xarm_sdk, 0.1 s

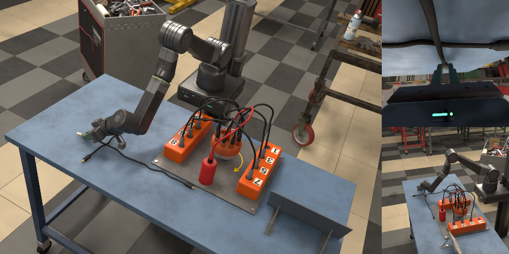R 695 -247 25, 6 -75 -66, 100 9 -1, 15. Base. Camera 1569 529 1028, -73 -29 -62, -46 88 14
arm.set_servo_cartesian([695.5, -247.3, 25.4, -179.4, 49.0, 95.5])
arm.set_gripper_position(117)
base.move(0.0, 0.0, 0.0)

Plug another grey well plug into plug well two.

arm.set_servo_cartesian([692.5, -248.1, 66.6, -182.2, 48.4, 90.9])
arm.set_gripper_position(1)
base.move(0.0, -0.1, 0.0)
